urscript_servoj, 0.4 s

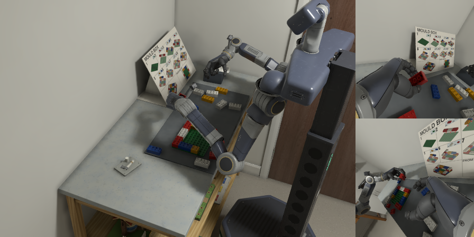R joints 45 47 -47 67 101 -91 8, 497 -138 187, -54 78 -32, 84 51 -17, 70, tips 15 4 124, 24 89 125, 6 89 125, -9 40 66, -21 39 60. L joints 61 33 -69 97 61 -48 27, 552 112 147, 13 -77 -62, -99 -8 -12, 26, tips 15 -26 124, 23 -67 125, 6 -67 125, -10 -42 56, -22 -41 51. Torso joints 604. Base. Camera -300 1441 1269, 43 -66 -62, -83 -56 3
servoj([0.7771, 0.8145, -0.8189, 1.1697, 1.7683, -1.5807, 0.1337]) # right
rq_move(68) # right
set_thumb([0.015, 0.004, 0.124]) # right
set_index([0.024, 0.089, 0.125]) # right
set_middle([0.006, 0.089, 0.125]) # right
set_ring([-0.009, 0.040, 0.066]) # right
set_little([-0.021, 0.039, 0.060]) # right
servoj([1.0584, 0.5710, -1.2014, 1.6911, 1.0700, -0.8419, 0.4778]) # left
rq_move(187) # left
set_thumb([0.015, -0.026, 0.124]) # left
set_index([0.023, -0.067, 0.125]) # left
set_middle([0.006, -0.067, 0.125]) # left
set_ring([-0.010, -0.042, 0.056]) # left
set_little([-0.022, -0.041, 0.051]) # left
set_torso([0.604])
set_base([0.000, 0.000, 0.0000])

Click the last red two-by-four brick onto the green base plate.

servoj([0.8822, 0.7132, -0.8675, 1.3821, 1.7075, -1.4679, 0.4990]) # right
set_index([0.023, 0.089, 0.125]) # right
set_middle([0.006, 0.090, 0.125]) # right
set_little([-0.021, 0.039, 0.059]) # right
servoj([1.1376, 0.4024, -1.2166, 1.6802, 1.4525, -0.7593, -0.0171]) # left
rq_move(226) # left
set_thumb([0.017, -0.054, 0.114]) # left
set_index([0.022, -0.052, 0.121]) # left
set_middle([0.005, -0.054, 0.120]) # left
set_little([-0.021, -0.041, 0.051]) # left
set_torso([0.603])
set_base([0.000, 0.000, -0.0003])
